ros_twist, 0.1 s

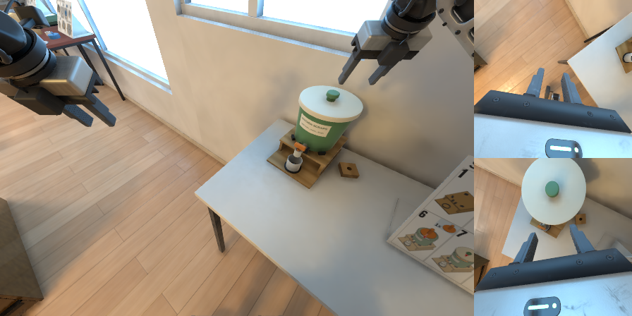R 557 -296 376, 36 -2 -93, -5 -100 0, 64. L 406 269 367, 34 0 -94, 1 -100 0, 35. Base. Head 0 49. Camera 118 0 581, 66 0 -75, 0 -100 0

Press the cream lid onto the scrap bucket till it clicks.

right_twist: {linear: {x: -0.010, y: -0.002, z: 0.001}, angular: {x: -0.02, y: 0.00, z: 0.06}}
right_gripper: {position: 0.064}
left_twist: {linear: {x: 0.000, y: 0.000, z: 0.000}, angular: {x: 0.00, y: 0.00, z: 0.00}}
left_gripper: {position: 0.035}
cmd_vel: {linear: {x: 0.000, y: 0.000}, angular: {z: 0.00}}
head: {pan: 0.00, tilt: 0.00}
